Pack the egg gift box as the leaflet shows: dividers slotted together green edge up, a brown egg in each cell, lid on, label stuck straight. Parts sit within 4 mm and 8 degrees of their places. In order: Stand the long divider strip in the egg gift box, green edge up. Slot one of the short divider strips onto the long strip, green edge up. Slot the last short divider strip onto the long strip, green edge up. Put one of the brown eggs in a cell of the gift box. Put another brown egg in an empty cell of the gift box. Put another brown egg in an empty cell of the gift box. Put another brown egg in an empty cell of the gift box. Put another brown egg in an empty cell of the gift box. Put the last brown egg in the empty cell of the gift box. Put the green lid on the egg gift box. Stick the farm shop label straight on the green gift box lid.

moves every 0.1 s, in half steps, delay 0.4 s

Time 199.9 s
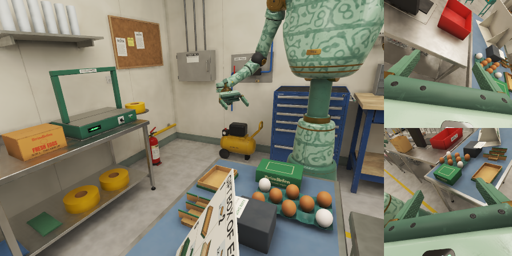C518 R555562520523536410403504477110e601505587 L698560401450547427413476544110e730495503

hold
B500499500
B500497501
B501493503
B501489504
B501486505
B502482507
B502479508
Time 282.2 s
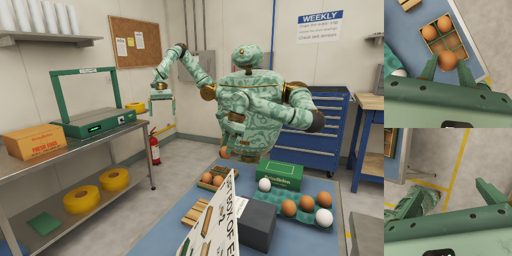C518 R456567514499595468400500504110e481485593 L527592448467594491475501597041e614564447

hold
L488502500502500501500
L473508498
L456514495
L449520493
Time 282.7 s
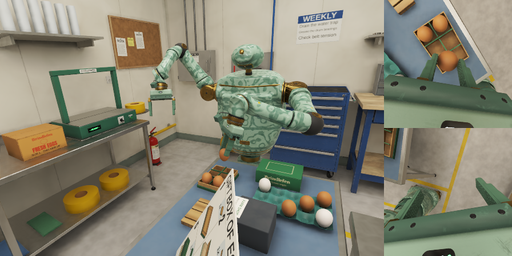C518 R456567514499595468400500504110e481485593 L527594449466594493480501598041e613567448

L454534496499500502500
L469550498
L485556498
L496556500
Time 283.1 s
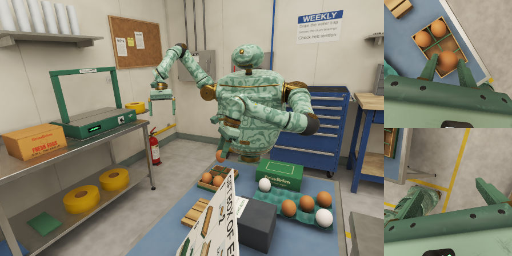C518 R456567514499595468400500504110e481485593 L520596448466594494480499598041e605568451

L500544500
L502532501
L502522501
L502516501
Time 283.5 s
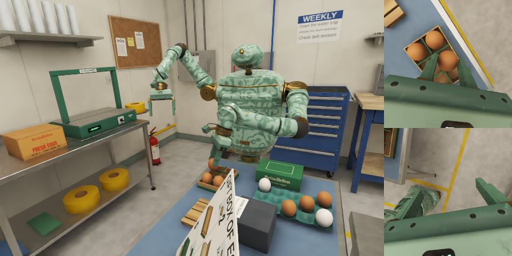C518 R456567514499595468400500504110e481485593 L514607447466594494480500598041e603575454

L500508500
hold
hold
L500500500500500500509
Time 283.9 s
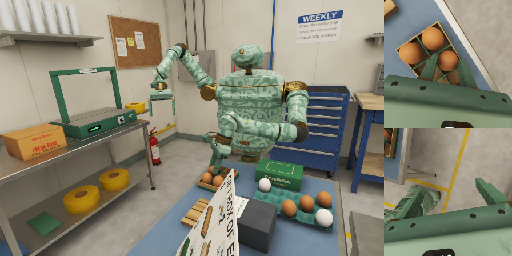C518 R456567514499595468400500504110e481485593 L514613447466594493480500598041e603578455

hold
hold
hold
hold
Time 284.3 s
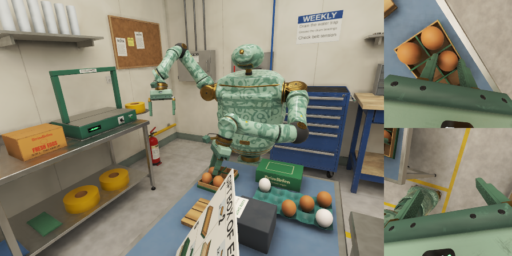C518 R456567514499595468400500504110e481485593 L514614447466594493480500598041e603578455

L502500501
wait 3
L500484500
L500466500
L504444498
L513434489500496500500
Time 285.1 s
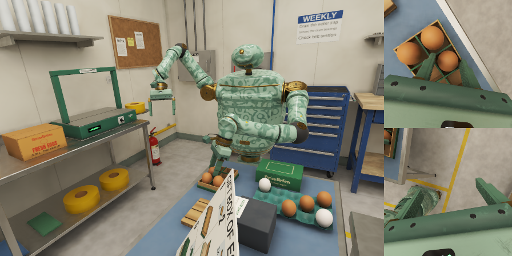C518 R456567514499595468400500504110e481485593 L514615447466594493480500598050e603578455

L533438464500486500500
L553450438500476500500e539474477
L566458425500470500500e550480479
L568464424500468500500
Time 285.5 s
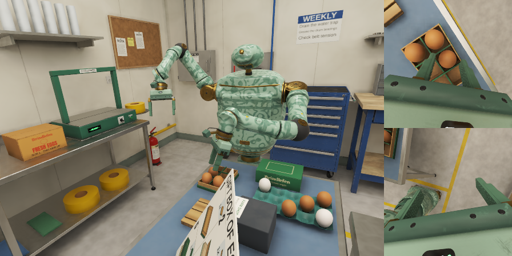C518 R456567514499595468400500504110e481485593 L514606447465594493480500598050e603575454

L571470424500468500500
L572476422501468498500
L573486420501468498500
L573492420498468499500
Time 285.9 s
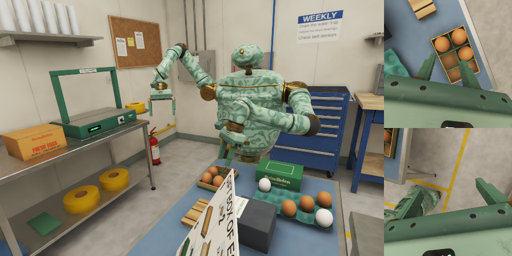C518 R456567514499595468400500504110e481484593 L528595432467593486460500592050e614568448

L574500418498468499500
L574508418498468499500
L572518422500468500500
L570522425500468500500
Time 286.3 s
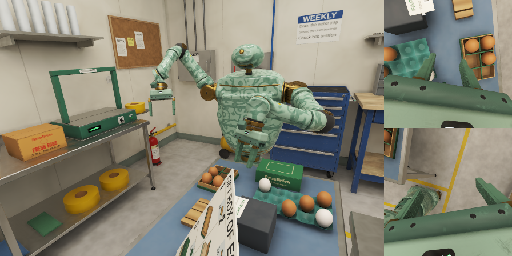C518 R456567514499595468400501504110e481484593 L543592415472594479440500580050e624564446

L566522432498470499500
L556520440497474501500
L544514454497480501500
L529510471500488500500
